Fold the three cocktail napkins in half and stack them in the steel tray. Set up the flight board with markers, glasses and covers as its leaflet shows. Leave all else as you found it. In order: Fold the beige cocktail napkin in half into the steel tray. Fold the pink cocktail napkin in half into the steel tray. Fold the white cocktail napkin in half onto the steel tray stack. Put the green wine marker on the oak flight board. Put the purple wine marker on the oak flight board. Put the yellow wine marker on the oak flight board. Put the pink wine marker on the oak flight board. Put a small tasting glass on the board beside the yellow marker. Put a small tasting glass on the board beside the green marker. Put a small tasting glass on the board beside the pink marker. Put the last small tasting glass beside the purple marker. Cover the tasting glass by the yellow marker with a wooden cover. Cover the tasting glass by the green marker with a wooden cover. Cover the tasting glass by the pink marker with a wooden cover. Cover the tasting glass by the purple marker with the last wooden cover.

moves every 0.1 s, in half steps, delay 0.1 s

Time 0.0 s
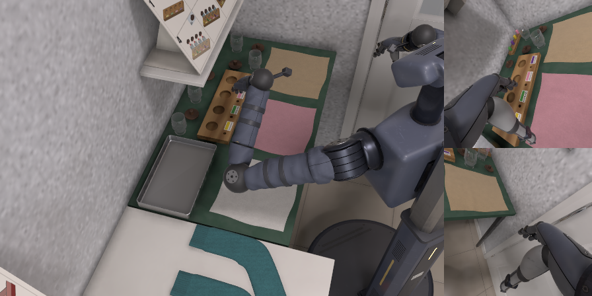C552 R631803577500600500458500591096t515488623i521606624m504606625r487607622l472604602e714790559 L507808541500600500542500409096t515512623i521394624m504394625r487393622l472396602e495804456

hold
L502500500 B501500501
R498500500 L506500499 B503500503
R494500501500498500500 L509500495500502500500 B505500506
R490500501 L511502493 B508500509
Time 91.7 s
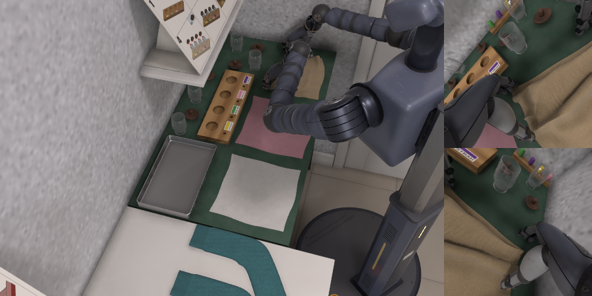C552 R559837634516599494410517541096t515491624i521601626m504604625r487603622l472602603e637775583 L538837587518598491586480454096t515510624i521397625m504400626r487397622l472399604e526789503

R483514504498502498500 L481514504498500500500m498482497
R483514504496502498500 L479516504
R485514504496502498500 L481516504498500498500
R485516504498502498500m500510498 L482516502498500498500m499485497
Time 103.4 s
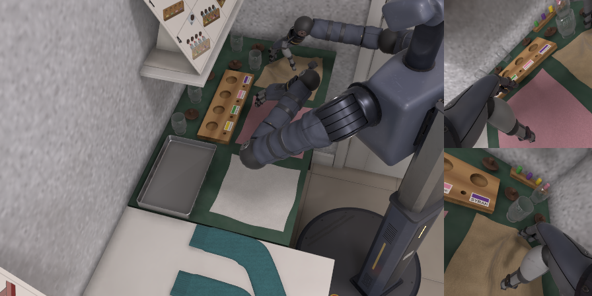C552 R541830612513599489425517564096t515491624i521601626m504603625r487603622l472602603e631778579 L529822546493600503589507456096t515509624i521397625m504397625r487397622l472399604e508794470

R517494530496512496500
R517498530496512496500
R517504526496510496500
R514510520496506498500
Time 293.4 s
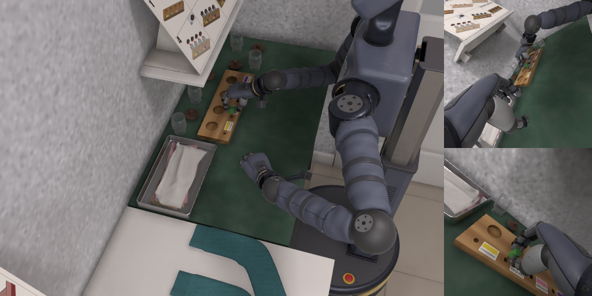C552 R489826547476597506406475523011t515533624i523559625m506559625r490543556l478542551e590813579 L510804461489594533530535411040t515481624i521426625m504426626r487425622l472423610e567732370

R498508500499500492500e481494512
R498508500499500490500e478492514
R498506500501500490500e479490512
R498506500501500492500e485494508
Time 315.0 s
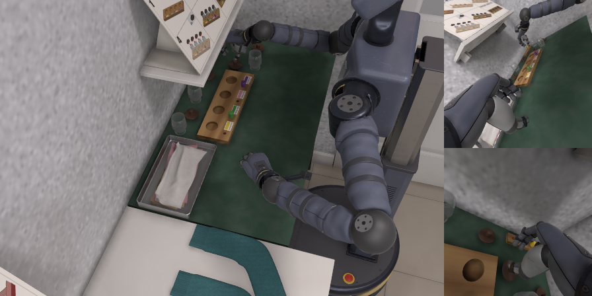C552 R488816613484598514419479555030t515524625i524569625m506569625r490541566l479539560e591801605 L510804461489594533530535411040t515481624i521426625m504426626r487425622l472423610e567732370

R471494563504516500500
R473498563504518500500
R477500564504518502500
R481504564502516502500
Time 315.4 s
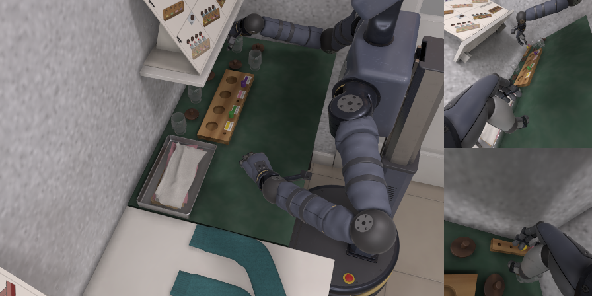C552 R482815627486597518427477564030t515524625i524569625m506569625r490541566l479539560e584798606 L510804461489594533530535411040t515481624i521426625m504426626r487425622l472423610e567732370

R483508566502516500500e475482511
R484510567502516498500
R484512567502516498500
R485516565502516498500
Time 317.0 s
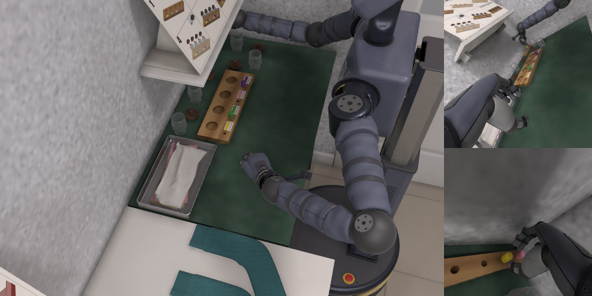C552 R475826657492597524443476579030t515524625i524569625m506569625r490541566l479539560e571792608 L510804461489594533530535411040t515481624i521426625m504426626r487425622l472423610e567732370

R498520502
R500522502
R500522502
R500520500
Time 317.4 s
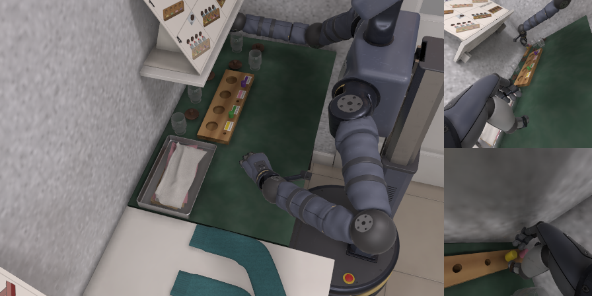C552 R474831657492597524443476579030t515524625i524569625m506569625r490541566l479539560e571792607 L510804461489594533530535411040t515481624i521426625m504426626r487425622l472423610e567732370

R500514500
R500508500
R500504500
hold
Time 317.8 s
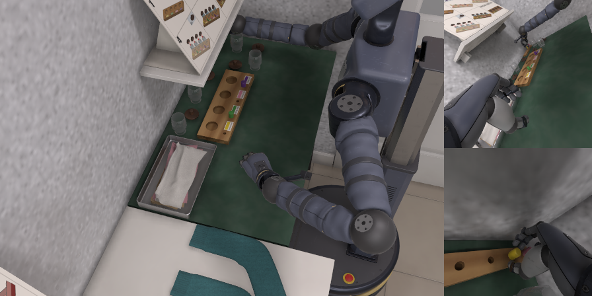C552 R474834658492597524443476579030t515524625i524569625m506569625r490541566l479539560e571793606 L510804461489594533530535411040t515481624i521426625m504426626r487425622l472423610e567732370

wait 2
Rt500506500i500497500m500495500
hold
Ri500497501
Rt500505500i500497501m500495500
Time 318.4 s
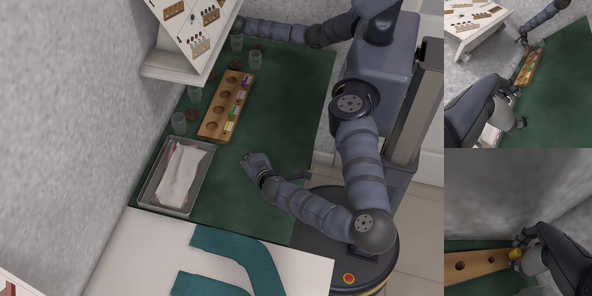C552 R474834657492597524443476579021t515529625i524567625m506565625r490541566l479539560e571793606 L510804461489594533530535411040t515481624i521426625m504426626r487425622l472423610e567732370

Rt500504500i500496500m500495500
Rt500505500i500494500
Rt500500499i500494500m501500500
Ri500495500m500501500
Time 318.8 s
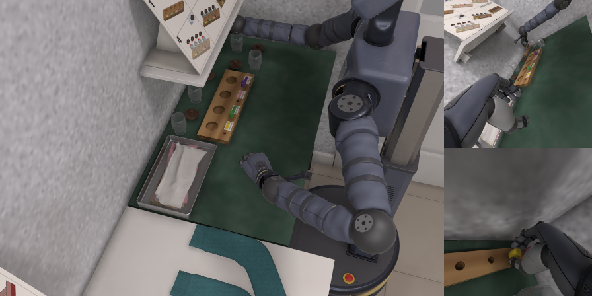C552 R474834657492597524443476579014t515532625i524562626m506562626r490541566l479539560e571793606 L510804461489594533530535411040t515481624i521426625m504426626r487425622l472423610e567732370

Rt500503499i500498499m500498499
Rt501511498i499497499m499495499r500500499l500500499
Rt502516496i499495498m500493497r500500497l501500497
Rt501513497i499496499m500495498
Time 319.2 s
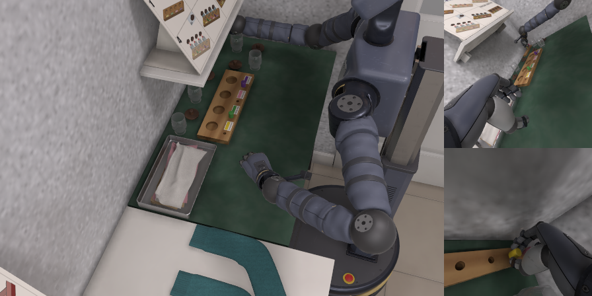C552 R474834657492597524443476579012t515533624i524560626m506561626r490541566l478539559e571793606 L510804461489594533530535411040t515481624i521426625m504426626r487425622l472423610e567732370

Rt501513496i499494498m500494497r500500497
Rr500500497l501500497
Rm499493497
Rt501513496i498494498r500500497
Rr500500497l500500498
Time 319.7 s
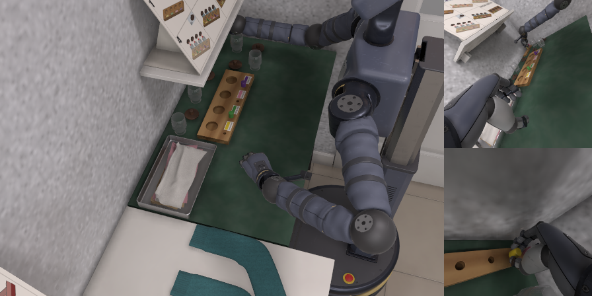C552 R474834657492597524443476579011t515534624i524560625m506561625r490540561l479539555e571793606 L510804461489594533530535411040t515481624i521426625m504426626r487425622l472423610e567732370

Rt501514496i499493498l500500498
Rr500501497
Rl500501499
R500496500
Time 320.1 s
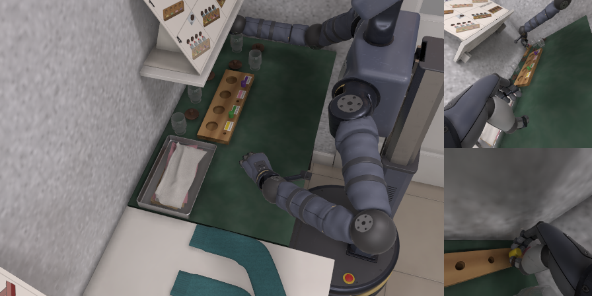C552 R474834657492597524443476579011t515534624i524560626m506561625r490540559l479539553e571793606 L510804461489594533530535411040t515481624i521426625m504426626r487425622l472423610e567732370

R500490500
R500486502500500502500r499501499l500501499
R500484502
R502484500
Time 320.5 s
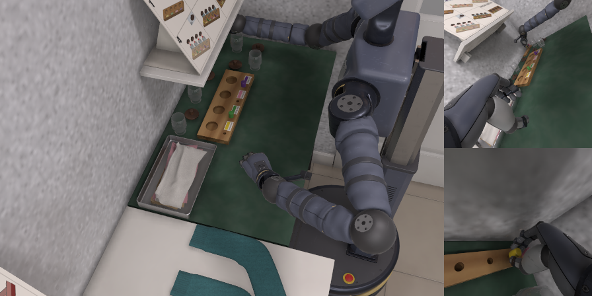C552 R474832657491597524443476579011t515534625i524560626m506561625r490541557l479540552e571793606 L510804461489594533530535411040t515481624i521426625m504426626r487425622l472423610e567732370

R500486500r500501499l500501499
R500490500
R500492500
hold
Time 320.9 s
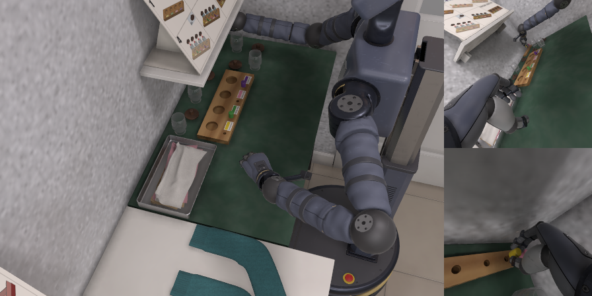C552 R474829658491597524443475579011t515534625i524560626m506561625r490543556l478542551e571792607 L510804461489594533530535411040t515481624i521426625m504426626r487425622l472423610e567732370

hold
hold
R500488498
R500476496
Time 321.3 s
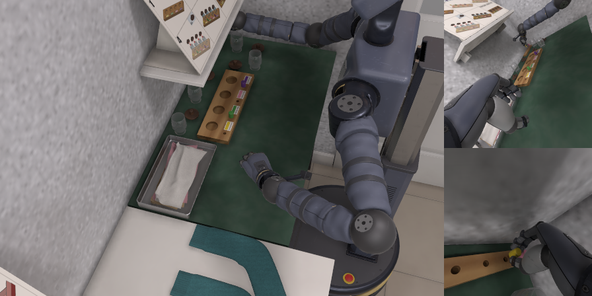C552 R474829658491597524443476579011t515534625i524560626m506561625r490543556l478542551e571792607 L510804461489594533530535411040t515481624i521426625m504426626r487425622l472423610e567732370

R501460494
R504452486
R506454466498494498500e509498509
R508464443498488498500e517506506
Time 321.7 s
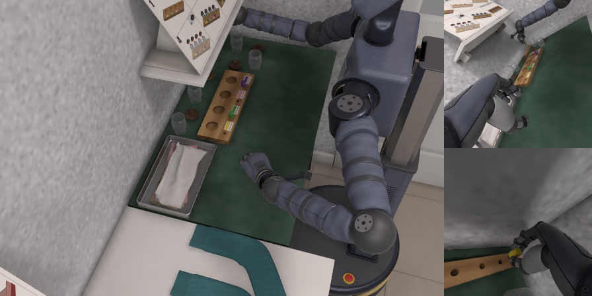C552 R475820655491597524443475578011t515534625i524560626m506561625r490543556l478542551e571792608 L510804461489594533530535411040t515481624i521426625m504426626r487425622l472423610e567732370

R508476426498484498500e520514498
R509486420498484498500t501515495i498492497m500492497e521518492
R509490419498484498500t501517494e519516490
R509492419498484498500
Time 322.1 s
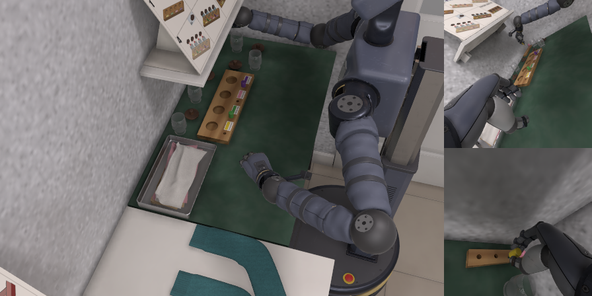C552 R476815639490597522434477572010t515534625i524559625m506561625r490543556l478542551e575794608 L510804461489594533530535411040t515481624i521426625m504426626r487425622l472423610e567732370

R509494419498484500500
R507496418498484500500
R505498418500484498500
R505500418500486498500
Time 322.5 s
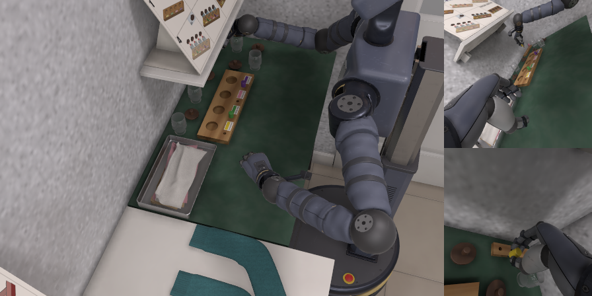C552 R478814622488597520426478563010t515534624i524559625m506561625r490543556l478542551e579798605 L510804461489594533530535411040t515481624i521426625m504426626r487425622l472423610e567732370

R505502418498488500500
R505504418498488500500
R505502418498486498500
R505502418500486498500e496510479
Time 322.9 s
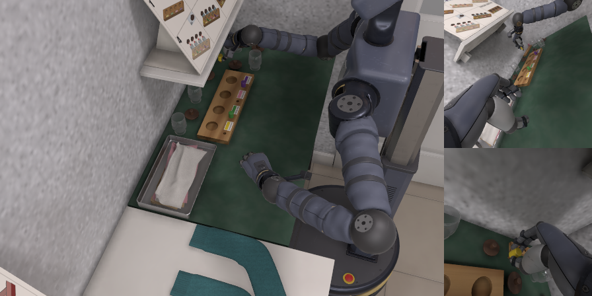C552 R479814604486597518420478556010t515534624i524559625m506561625r490543556l478542551e579801600 L510804461489594533530535411040t515481624i521426625m504426626r487425622l472423610e567732370

R503502418500486500500e494510479
R505504418498488500500e493510475
R505502418498488498500
R505500418500486498500
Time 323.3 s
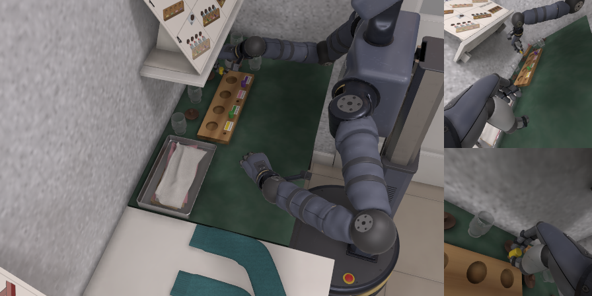C552 R480815586485598516415479548010t515534624i524559625m506561625r490543556l478542551e578804595 L510804461489594533530535411040t515481624i521426625m504426626r487425622l472423610e567732370

R505502418500486500500
R505502418498486500500
R505504418498486498500
R505504420498488498500e485504472
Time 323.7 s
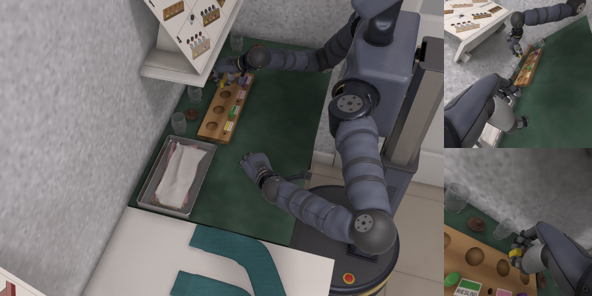C552 R481815568484598514410480539010t515534624i524559625m506561625r490543556l478542551e576806588 L510804461489594533530535411040t515481624i521426625m504426626r487425622l472423610e567732370

R503502418498488500500e477496489
R503502418498486500500e475494491
R505506420500486498500e480498478
R505512420500488498500e486504464
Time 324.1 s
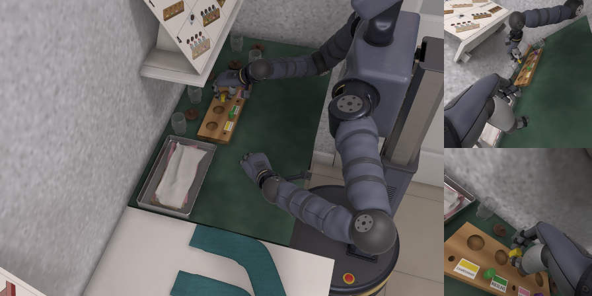C552 R482816551484598512407481530010t515534624i524559625m506561625r490543556l478542551e572806584 L510804461489594533530535411040t515481624i521426625m504426626r487425622l472423610e567732370

R501522422498490500500
R498532427498490500500
R499534439500492500500
R499532452
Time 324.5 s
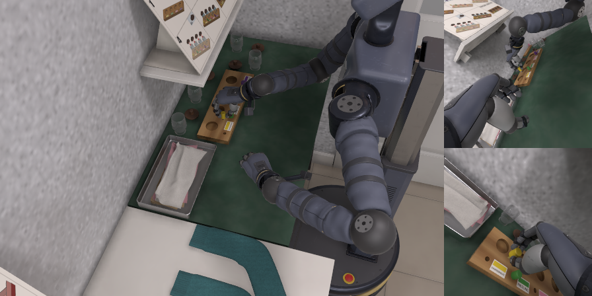C552 R482821535484598511404482523010t515534624i524559625m506561625r490543556l478542551e570807576 L510804461489594533530535411040t515481624i521426625m504426626r487425622l472423610e567732370

R500526466500496500500
R499518476
R499508488
R500502496
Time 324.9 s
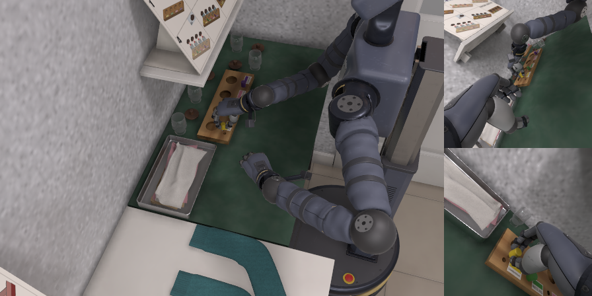C552 R482826527484598511404482521010t515534624i524559625m506561625r490543556l478542551e570808571 L510804461489594533530535411040t515481624i521426625m504426626r487425622l472423610e567732370

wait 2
R502502502
R502506500
R502510500
R502510498
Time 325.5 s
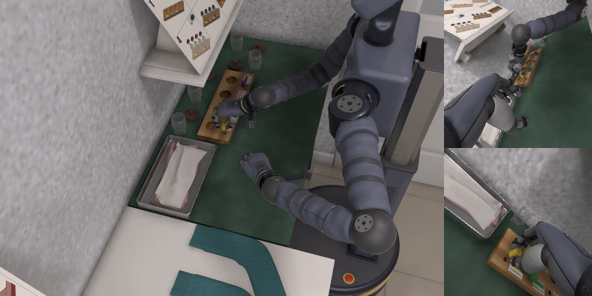C552 R482827527483598511404481521010t515534624i524559625m506561625r490543556l478542551e570808570 L510804461489594533530535411040t515481624i521426625m504426626r487425622l472423610e567732370

R504510498
R504508498
R502504500
hold
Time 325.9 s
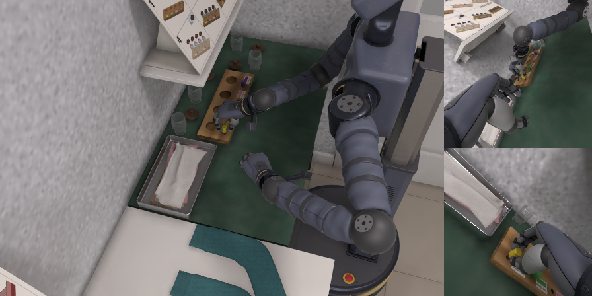C552 R483829527483598511404481521010t515534624i524559625m506561625r490543556l478542551e571809570 L510804461489594533530535411040t515481624i521426625m504426626r487425622l472423610e567732370

hold
hold
Ri498491497m500491496
hold
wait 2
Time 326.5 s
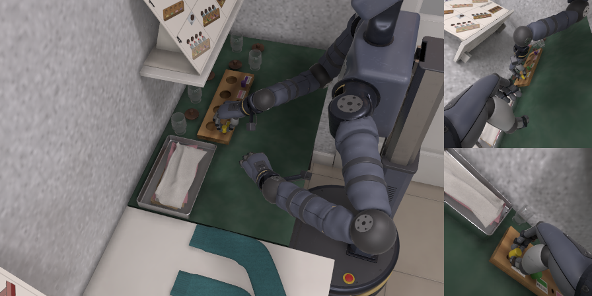C552 R483829527483598511404481521010t515534624i524559625m506561625r490543556l478542551e571809570 L510804461489594533530535411040t515481624i521426625m504426626r487425622l472423610e567732370

R500502500
R500502500500500498500
R500504500
R500504500
R500506500
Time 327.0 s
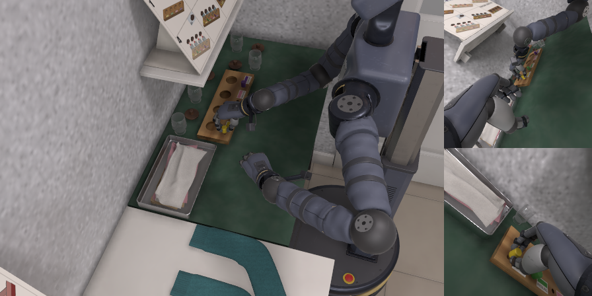C552 R483830527484598511404482521010t515534624i524559625m506561625r490543556l478542551e571809570 L510804461489594533530535411040t515481624i521426625m504426626r487425622l472423610e567732370

R500506500
R500508500
R500508500
R500506500
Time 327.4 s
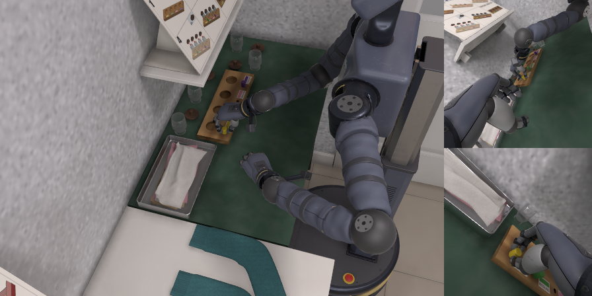C552 R483831527484598511404482521010t515534624i524559625m506561625r490543556l478542551e572809570 L510804461489594533530535411040t515481624i521426625m504426626r487425622l472423610e567732370

R500506500
R500506500
R500506500
R500506500
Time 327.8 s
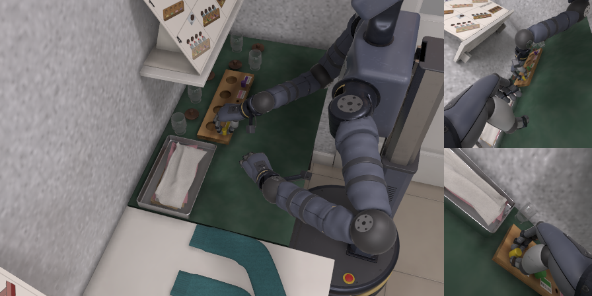C552 R483832527484598511404482521010t514534624i524559625m506561625r490543556l478542551e572809570 L510804461489594533530535411040t515481624i521426625m504426626r487425622l472423610e567732370

R500508500
R500508502500500498500
R500500500500500500500
R500500500500500500500
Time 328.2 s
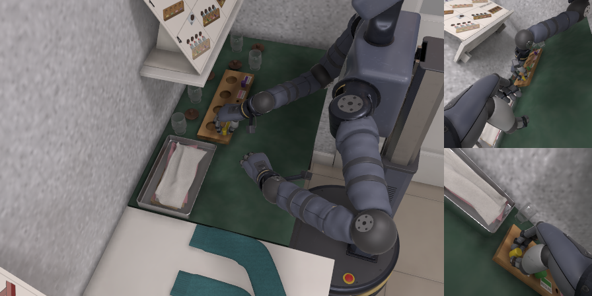C552 R483832527484598511404482521010t514534624i524559625m506560625r490543556l478542551e572809570 L510804461489594533530535411040t515481624i521426625m504426626r487425622l472423610e567732370

hold
hold
hold
hold
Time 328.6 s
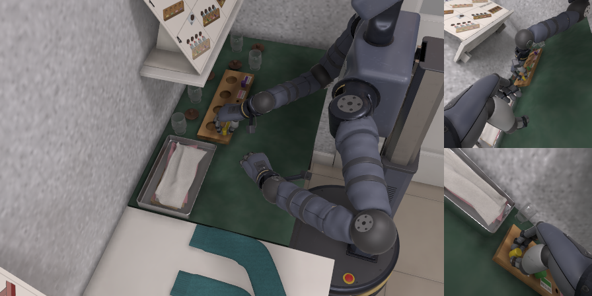C552 R483832527484598511404482521010t514534624i524559625m506560625r490543556l478542551e572809570 L510804461489594533530535411040t515481624i521426625m504426626r487425622l472423610e567732370

R500502502
R500504502500500498500
R500508500t503517494
R500510500
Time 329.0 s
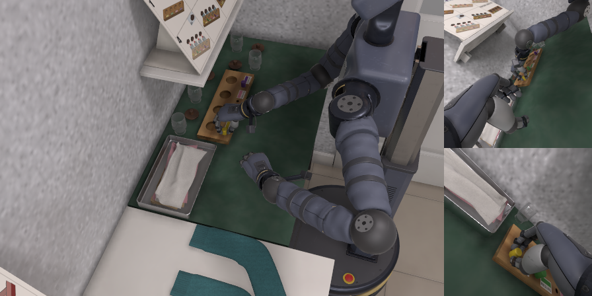C552 R483832527485598511404483521010t514534624i524559625m506560625r490543556l478542551e572809570 L510804461489594533530535411040t515481624i521426625m504426626r487425622l472423610e567732370

hold
hold
hold
hold
hold
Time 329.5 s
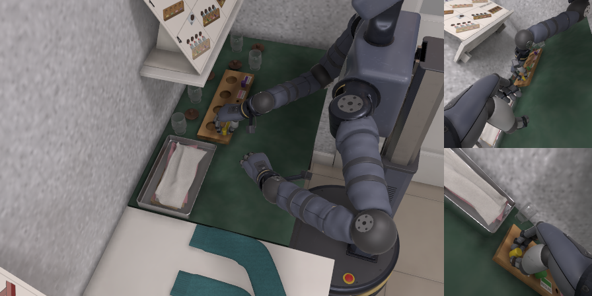C552 R483832527484598511404482521010t515534624i524559625m506560625r490543556l478542551e572809570 L510804461489594533530535411040t515481624i521426625m504426626r487425622l472423610e567732370

hold
R500508500t502512497i498494498m500494498
R500504500t501503499i499498499m500498499
R500502500t500499500i500501500m500501500
R500500500t500498500i500502500m500502500
Rt500497500i500503500m500503500
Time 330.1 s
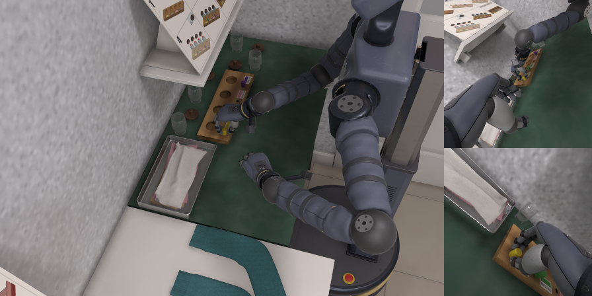C552 R483832527485598511404483521012t514533625i524560625m506561625r490543556l478542551e572809570 L510804461489594533530535411040t515481624i521426625m504426626r487425622l472423610e567732370

Rt500495500i500505500m500504500
Rt501492500i500508500m500508500r500498503l500499501
Rm500505500r500498506l501498505
Rt501496500r500499505l500498504
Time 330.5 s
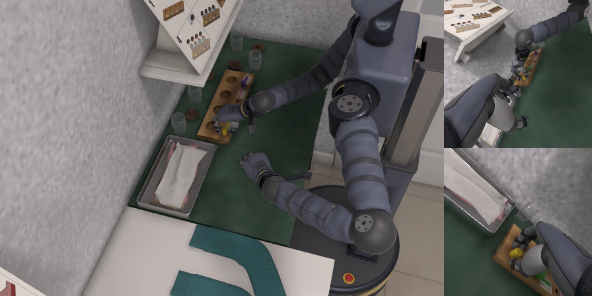C552 R483832527485598511404483521023t514528625i524565625m506566625r490542556l478542551e572809570 L510804461489594533530535411040t515481624i521426625m504426626r487425622l472423610e567732370

Rt500499500r500500503l501499506
R500496500r500500502
R500488500r500500502l501499504
R500476500r500500502l500500502
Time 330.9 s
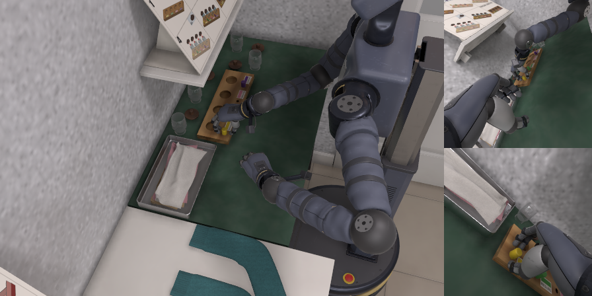C552 R483832527485598511404483521030t515524625i524569625m506569625r490541562l479540557e572809569 L510804461489594533530535411040t515481624i521426625m504426626r487425622l472423610e567732370

R500462500r500500502
R500450504500500502500r500500502l500500501
R499448524500502502500
R499452548500504500500r500500502
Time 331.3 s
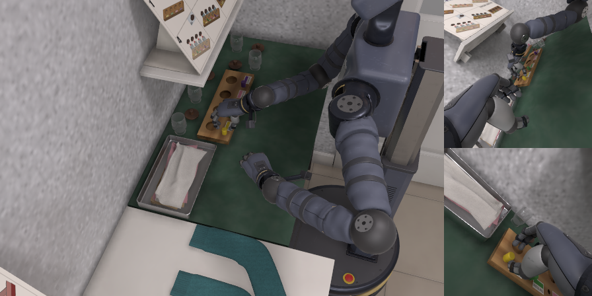C552 R483825527484598511404482521030t515524625i524569625m506569625r490541564l478539559e570808569 L510804461489594533530535411040t515481624i521426625m504426626r487425622l472423610e567732370

R496470568502506500500
R497486578502506500500e509492549
R497496582502506500500e512492554
R497494582502508502500
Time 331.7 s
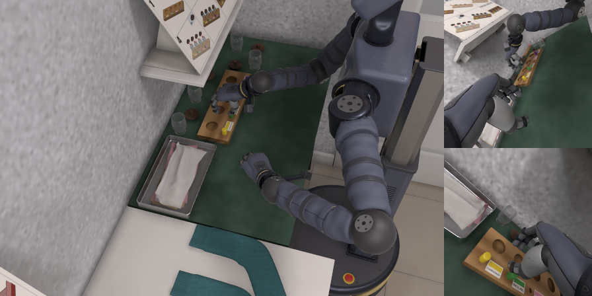C552 R482818540484598512405482524030t515524625i524569625m506569625r490541566l479539560e570807576 L510804461489594533530535411040t515481624i521426625m504426626r487425622l472423610e567732370

R497496582504508500500
R497496582504508500500
R497496582502506500500
R497494582502506500500
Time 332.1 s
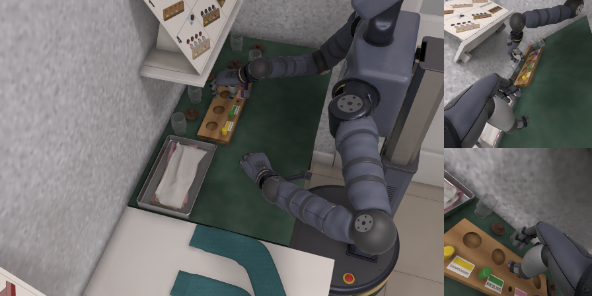C552 R481817558484598515406481529030t515524625i524569625m506569625r490541566l479539560e573806586 L510804461489594533530535411040t515481624i521426625m504426626r487425622l472423610e567732370

R497494582502508500500
R497494582502508502500e515486544
R497496582504508502500e515484544
R497496582504508500500
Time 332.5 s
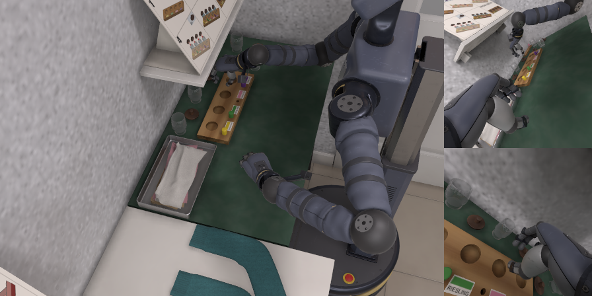C552 R481815575485597517408480534030t515524625i524569625m506569625r490541566l479539560e577803595 L510804461489594533530535411040t515481624i521426625m504426626r487425622l472423610e567732370

R497494580502508500500
R497494582502506502500
R497496582502506500500
R497496582504508500500
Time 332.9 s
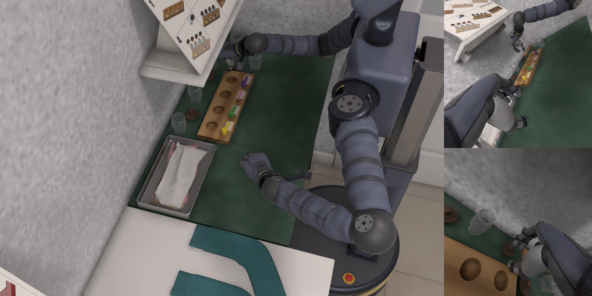C552 R480814593485597520410478538030t515524625i524569625m506569625r490541566l479539560e580800603 L510804461489594533530535411040t515481624i521426625m504426626r487425622l472423610e567732370

R495494580504508502500
R497494580502508502500
R497494582502508500500e509478531
R497496582502506500500
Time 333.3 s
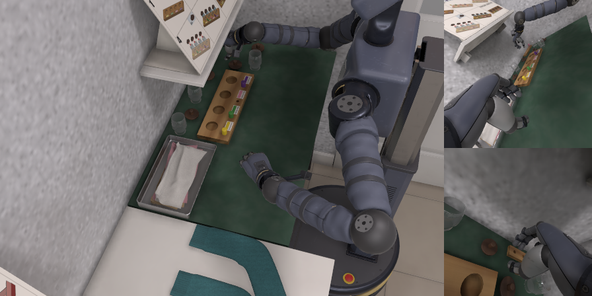C552 R479813611485596522413477543030t515524625i524569625m506569625r490541566l479539560e582797608 L510804461489594533530535411040t515481624i521426625m504426626r487425622l472423610e567732370

R497496582504504500500
R497498582504504500500
R499502580504502500500
R501506581504498500500
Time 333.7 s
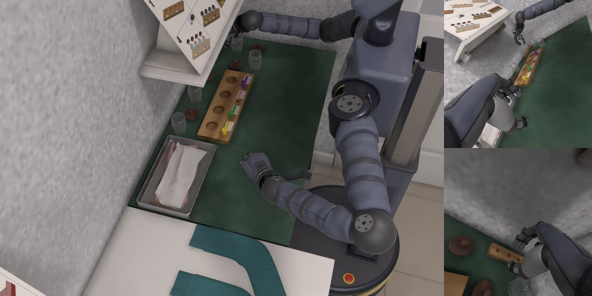C552 R478813628487596525414476546030t515524625i524569625m506569625r490541566l479539560e584792614 L510804461489594533530535411040t515481624i521426625m504426626r487425622l472423610e567732370

R501508581506494503500
R501508583506494503500
R499510580506494501500
R499510580506492501500
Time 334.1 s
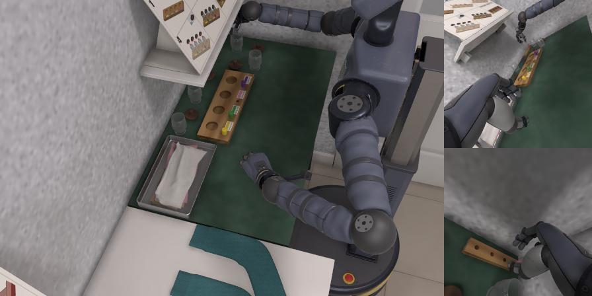C552 R478814646485595528413474542030t515524625i524569625m506569625r490541566l479539560e586788619 L510804461489594533530535411040t515481624i521426625m504426626r487425622l472423610e567732370

R501514579504492500500
R502520575504494500500
R500534554
R498542534
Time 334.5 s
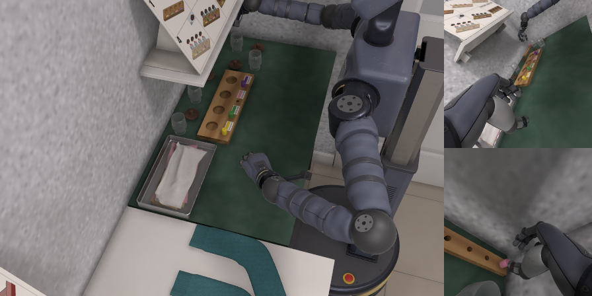C552 R478817663484594530411473537030t515524625i524569625m506569625r490541566l479539560e586783623 L510804461489594533530535411040t515481624i521426625m504426626r487425622l472423610e567732370

R498538518
R499528510
R500516504
hold
